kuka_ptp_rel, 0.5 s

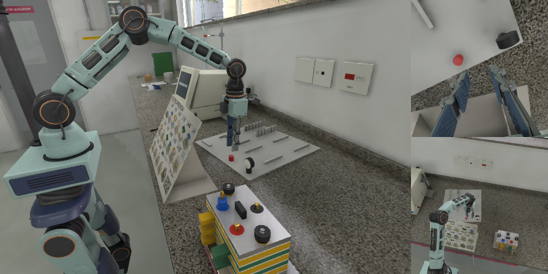R joints -14 49 -32 79 26 63 -23, 595 -63 112, -7 0 -100, 1 -100 0, 37. Torso joints 451. Base. Camera 268 -787 498, 27 87 -41, 95 -32 -7

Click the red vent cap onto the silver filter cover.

PTP_REL {A1 -2.36, A2 3.12, A3 2.81, A4 1.29, A5 1.77, A6 -7.30, A7 1.15}
